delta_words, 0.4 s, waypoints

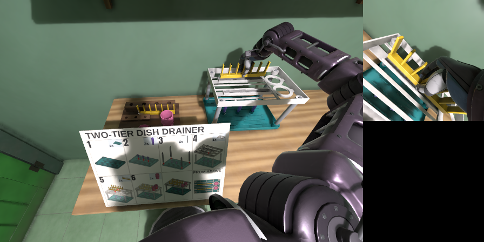R 274 337 546, 5 100 0, -15 1 99, 11, tips 12 24 104, 17 49 105, 3 47 105, -10 46 102, -24 45 91. Base. Camera 565, 0 78 62, 100 0 0

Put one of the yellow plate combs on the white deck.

R left 1 down 1 close 11t498513497i500492497m500496498r501498499 B500500500
